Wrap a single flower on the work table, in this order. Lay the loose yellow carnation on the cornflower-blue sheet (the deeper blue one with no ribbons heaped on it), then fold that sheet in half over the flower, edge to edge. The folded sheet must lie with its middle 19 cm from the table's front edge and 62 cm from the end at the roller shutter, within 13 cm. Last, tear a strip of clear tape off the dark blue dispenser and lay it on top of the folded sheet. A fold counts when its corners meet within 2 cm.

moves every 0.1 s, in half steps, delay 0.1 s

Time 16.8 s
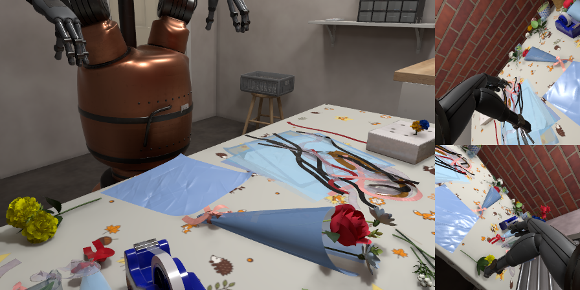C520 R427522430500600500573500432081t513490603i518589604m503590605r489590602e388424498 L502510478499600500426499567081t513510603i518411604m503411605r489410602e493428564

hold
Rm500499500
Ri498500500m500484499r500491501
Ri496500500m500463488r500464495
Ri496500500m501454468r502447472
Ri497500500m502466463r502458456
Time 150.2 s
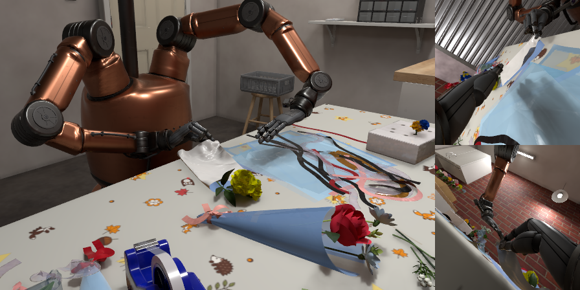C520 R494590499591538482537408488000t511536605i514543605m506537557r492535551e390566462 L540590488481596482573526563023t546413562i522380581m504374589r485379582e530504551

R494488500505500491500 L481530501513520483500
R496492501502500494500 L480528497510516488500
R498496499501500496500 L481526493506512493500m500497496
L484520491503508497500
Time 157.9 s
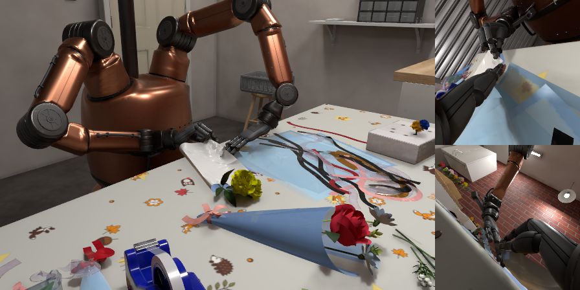C520 R498592500588544481543410490000t511536605i514543605m506537557r492535551e391569464 L521604500492600495586510550025t546413562i522380582m504371585r485379582e526497548

R500500500e450540546
Re453540551
Re455540556
R499500498498500499500i501492498e463534552
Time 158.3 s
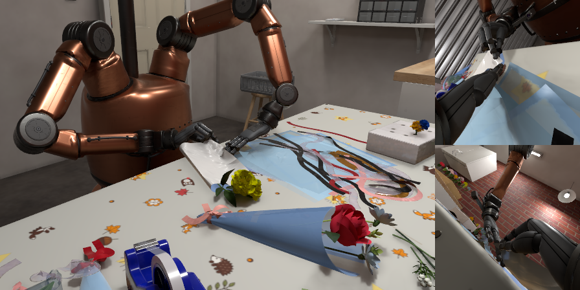C520 R498592500588544481543410490000t511536605i514543605m506537557r492535551e383576472 L521604500492600495586510550025t546413562i522380582m504371585r485379582e526497548

R495500496t502503499i500497499m500500502r500500501e476516529 Lm500505506
R493504496t502495500i499504500m500500504r500499503
R492506498t502491499i499508500m500500505r500499504
R492506498t502491499i499508500 Lm500504504
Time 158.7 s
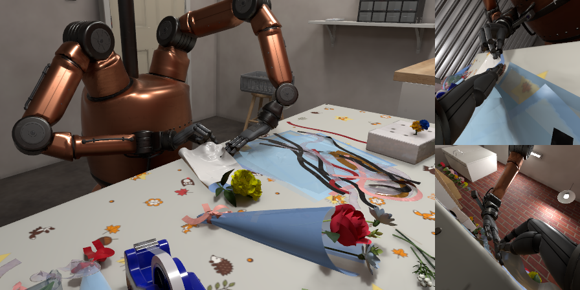C520 R497593499588544481543410491000t511534605i514545605m506537560r492534553e377580479 L521604500492600495586510550025t546413562i522380582m504371586r485379582e526498548

R494502498
hold
Rt500499500 Lm500505505
R498498499
R491498502t500501500
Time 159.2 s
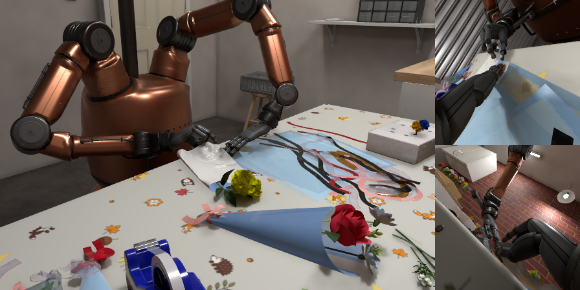C520 R496593499588544481543410491006t513526604i513552605m506537562r492534555e376579479 L521604500492600495586510549025t546413562i522380582m504371585r485379582e526498548

R484498506
R475500510500496500500
R468502510500492500500
R462500508500490500500
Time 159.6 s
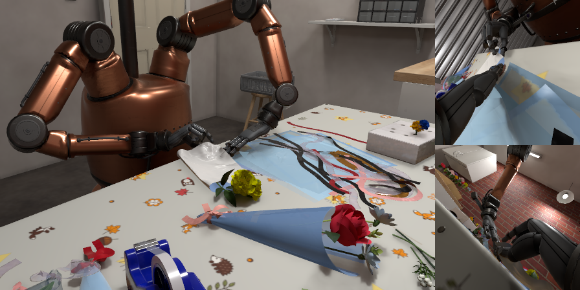C520 R491593501588544482543410492005t513527604i513552605m506537562r492534555e372576478 L521604500492600495586510549025t546413562i522380582m504371585r485379582e526498548

R460498503500490500500 Lm500505506
R455496496500490500500
R453490489500490500500
R456476480500490500500e477428463
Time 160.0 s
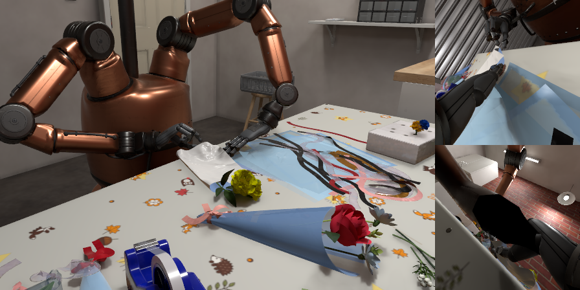C520 R482592501589544489544410495005t513527604i513552605m506537563r492534555e365566473 L521604501492600495586510549025t546413562i522380582m504371586r485379582e526498548

R456464471500486500500 Lm500506505
R462452458500484500500 Lm500506505
R470450450499484502500 Lm500505504
R482462453499486512500 Lm500506505
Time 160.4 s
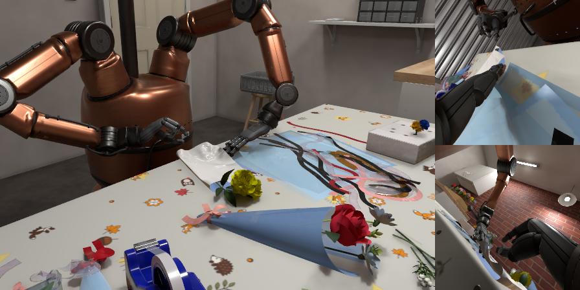C520 R474585495590544497544410499005t513527604i513552605m506537563r492534555e362549465 L521604500492600495586510549025t546413562i522380582m504372586r485379582e526498548

R491472458498488522500 Lm500506506
R493476457496490528500
R492476454496490530500 Lm501505506
R492474452498488531500
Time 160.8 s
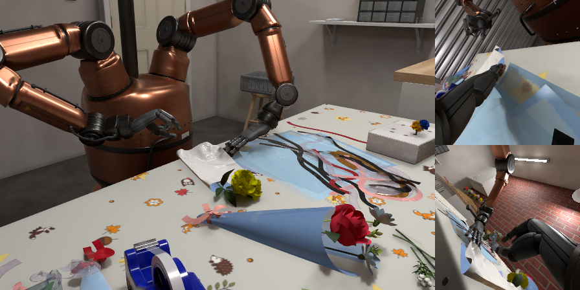C520 R470578484580559505559420506005t513527604i513552605m506537563r492534555e364518459 L521604500492600495586510549024t546413562i522380582m504372585r485379582e526497548

R494476453498488531500 Lm501506507
R494478453495488532500 Lm500505506
R494482453495490532500 Lm500505505
R496494453496490530500
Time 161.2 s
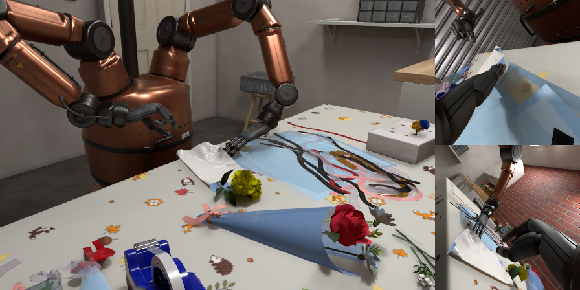C520 R468573473563577510576436514005t513527604i513552605m506537563r492534555e373493460 L521604500492600495586510550025t546413562i522380582m504371586r485379582e526497548

R498508454494488529500 L500502500
R499522452491488531500
R501530452490490530500
R501532452490490530500
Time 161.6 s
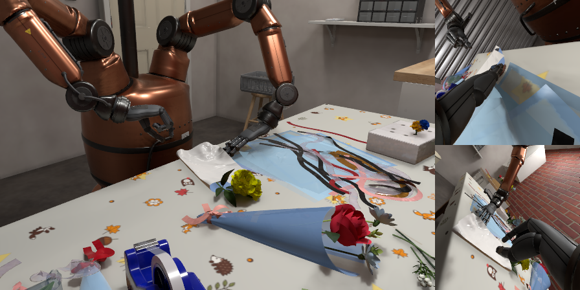C520 R467576464545589511586454523005t513527604i513552605m506537563r492534555e382485460 L521604500492600495586510549024t546413562i522380582m504372586r485379582e526497548

R500534454490488530500
R502536457491488531500
R503534457492490529500
R501528465492492523500
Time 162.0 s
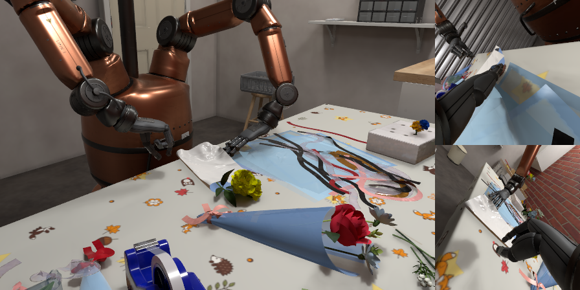C520 R466584453523597507591476533005t513527604i513552605m506537563r492534555e396482459 L521604500492600495586510549024t546413562i522380582m504372586r485379582e526497548

R499520475493494517500
R499510487497496510500 L499500502
hold
L500502500
